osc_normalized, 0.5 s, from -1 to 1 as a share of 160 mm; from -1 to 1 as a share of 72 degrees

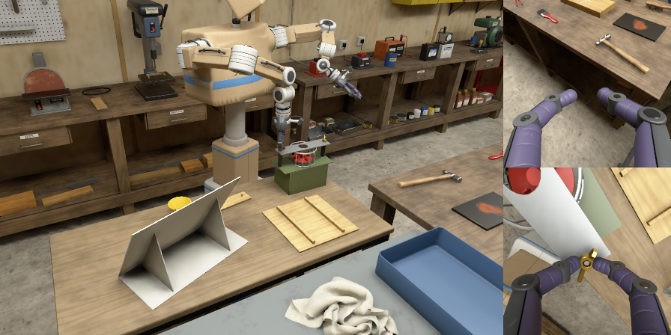R 367 -92 214, -1 1 -100, 52 -86 -1, 12, tips 0 -15 145, 0 13 145. L 422 451 317, 76 31 -57, 38 -93 0, 23, tips 0 20 146, 0 -19 146. Base. Camera 1235 -1243 924, -58 65 -49, 74 67 1

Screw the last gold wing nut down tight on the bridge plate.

[0.007, 0.018, 0.003, -0.007, -0.007, -0.001, 0.82, 0.000, -0.059, 0.020, 0.000, 0.085, 0.031, 0.000, 0.000, 0.000, 0.000, 0.000, 0.000, 0.63, 0.000, 0.000, 0.000, 0.000, 0.000, 0.000, 0.000, 0.000, 0.000]
